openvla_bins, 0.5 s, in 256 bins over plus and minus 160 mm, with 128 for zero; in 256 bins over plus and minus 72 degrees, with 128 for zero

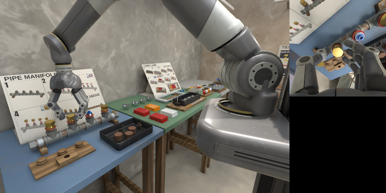R -309 74 624, 1 96 27, 98 -6 17, 49, tips 0 -36 175, 30 27 177, 0 37 178, -30 27 176. Base. Camera 1199, -1 -96 -27

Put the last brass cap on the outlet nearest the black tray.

128 112 123 128 128 128 78 128 131 128 128 129 128 128 127 128 128 130 129 128 128 128
